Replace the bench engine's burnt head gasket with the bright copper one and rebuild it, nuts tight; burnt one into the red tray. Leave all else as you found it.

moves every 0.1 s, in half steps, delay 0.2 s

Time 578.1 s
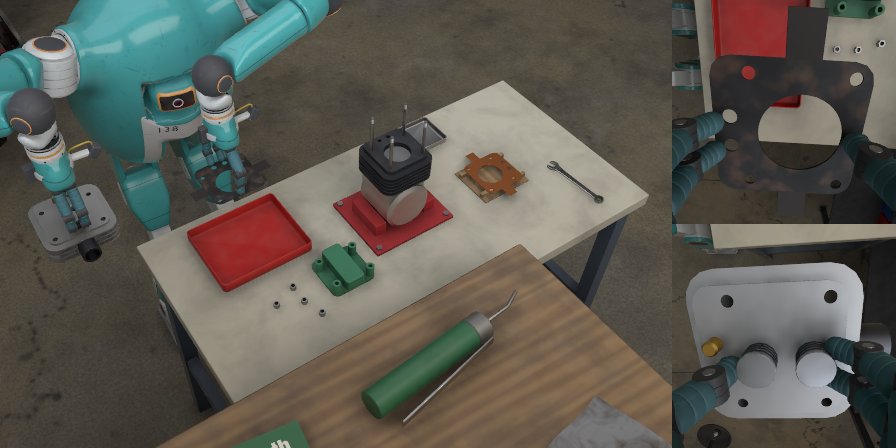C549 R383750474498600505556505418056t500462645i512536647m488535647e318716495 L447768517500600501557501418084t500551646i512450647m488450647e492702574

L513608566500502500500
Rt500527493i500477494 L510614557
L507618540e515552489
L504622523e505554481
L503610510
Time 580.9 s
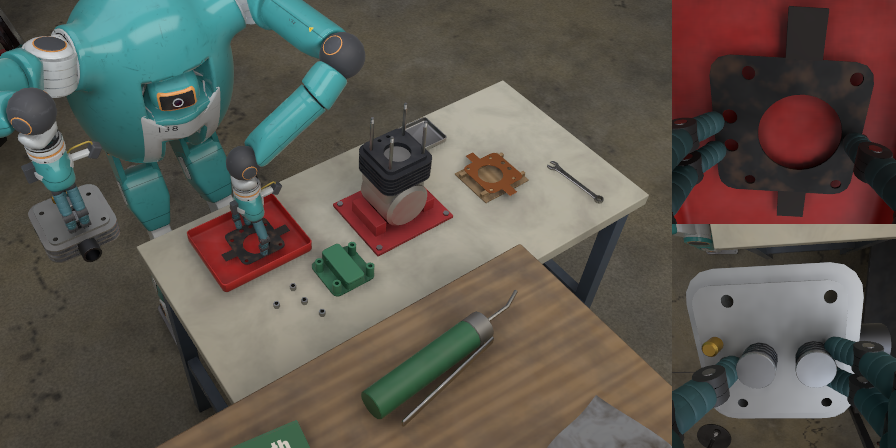C549 R384750474498600505556505418056t500462645i512536647m488535647e318716495 L451838535500600501556501417084t500551646i512450647m488450647e502737571

L501510502
L501498502
hold
hold
hold
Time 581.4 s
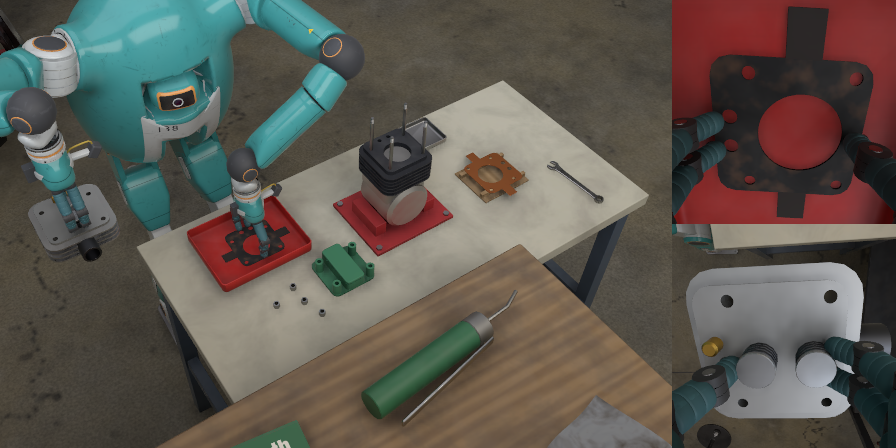C549 R383750474498600505556505418056t500462645i512536647m488535647e318716495 L451839536500600502556502417084t500551646i512450647m488450647e502738571

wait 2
Lt500476498i500519499m500519499
Lt500489500i500508500m500508500
Lt500503500i500496500m500496500
Lt500508500i500492500m500492500
Lt500509499i500490499m500490499
Lt500510499i500493500m500493500
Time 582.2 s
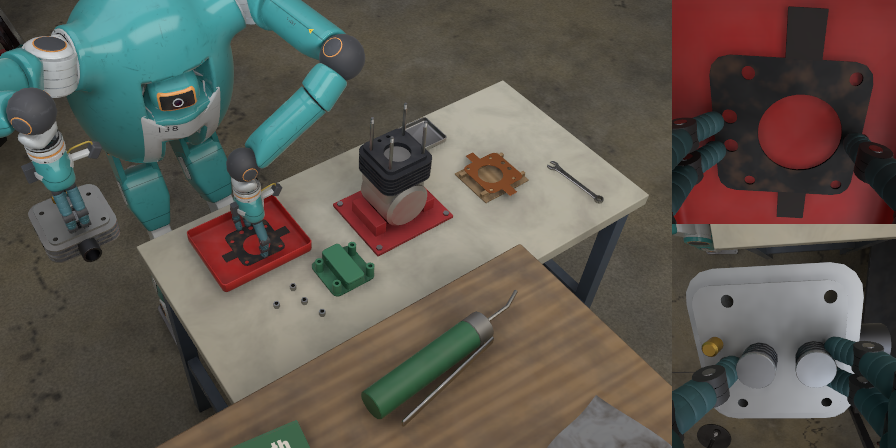C549 R384750474498600505556505418056t500462645i512536647m488535647e318716495 L451839535500600501556501417085t500552646i512450647m488450647e502738571

Lt500507499i500497500m500497500
Lt500502500
Lt500498500i500501500m500501500
hold
hold
